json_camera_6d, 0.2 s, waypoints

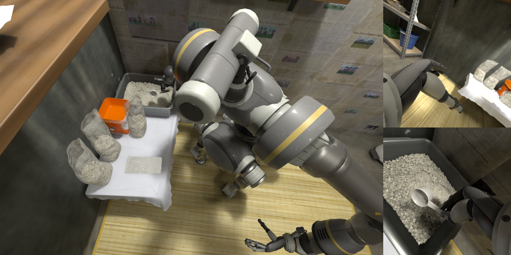R -187 -242 1174, -17 73 66, -27 -68 69, 0, tips 13 34 103, 19 44 105, 5 42 104, -8 36 47, -18 35 43. L 257 426 732, -72 -38 58, 68 -55 48, 81, tips 13 10 103, 18 -89 104, 3 -89 105, -11 -90 102, -24 -88 86. Camera 1030, 7 -54 -84
{"right": {"position": [-0.187, -0.242, 1.174], "rotation": [-0.949, 0.059, -0.310, -0.266, -0.678, 0.686], "gripper": 0.000, "thumb": [0.013, 0.034, 0.103], "index": [0.019, 0.044, 0.105], "middle": [0.005, 0.042, 0.104], "ring": [-0.008, 0.036, 0.047], "little": [-0.018, 0.035, 0.043]}, "left": {"position": [0.257, 0.426, 0.732], "rotation": [-0.135, -0.743, -0.656, 0.684, -0.549, 0.481], "gripper": 0.081, "thumb": [0.013, 0.010, 0.103], "index": [0.018, -0.089, 0.104], "middle": [0.003, -0.089, 0.105], "ring": [-0.011, -0.090, 0.102], "little": [-0.024, -0.088, 0.086]}}

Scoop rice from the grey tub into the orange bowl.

{"right": {"position": [-0.192, -0.270, 1.210], "rotation": [-0.962, 0.013, -0.274, -0.186, -0.766, 0.615], "gripper": 0.000, "thumb": [0.016, 0.067, 0.082], "index": [0.015, 0.025, 0.094], "middle": [0.003, 0.024, 0.093], "ring": [-0.008, 0.034, 0.048], "little": [-0.018, 0.035, 0.043]}, "left": {"position": [0.258, 0.426, 0.732], "rotation": [-0.135, -0.742, -0.657, 0.682, -0.550, 0.482], "gripper": 0.081, "thumb": [0.013, 0.010, 0.103], "index": [0.018, -0.089, 0.104], "middle": [0.003, -0.089, 0.105], "ring": [-0.011, -0.090, 0.102], "little": [-0.024, -0.088, 0.086]}}
